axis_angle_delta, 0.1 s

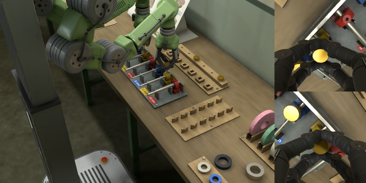R 404 -102 110, 0 -1 -100, 74 -67 0, 0, tips 19 -4 146, 18 7 146, -18 6 146, -18 -4 146. L 404 92 111, -1 0 -100, -75 -66 1, 0, tips 19 5 146, 18 -5 147, -18 -4 146, -18 6 146. Base. Camera -245 -1126 1001, 34 68 -65, 88 -48 -4

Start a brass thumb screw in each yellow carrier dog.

right position: 0.0 0.0 -0.1; rotation: -0.05 -0.46 -0.88 0.1; thumb: 0.0 1.7 -1.0; index: 0.0 -2.4 -1.4; middle: 0.0 -2.4 -1.4; ring: 0.0 2.5 -1.5
left position: -0.1 0.0 -0.1; rotation: 0.01 -0.73 -0.69 0.1; gripper: 0.0; thumb: 0.0 -1.8 -1.0; index: 0.0 2.6 -1.6; middle: 0.0 2.5 -1.4; ring: 0.0 -2.5 -1.5
base: 0.0 0.0 0.0
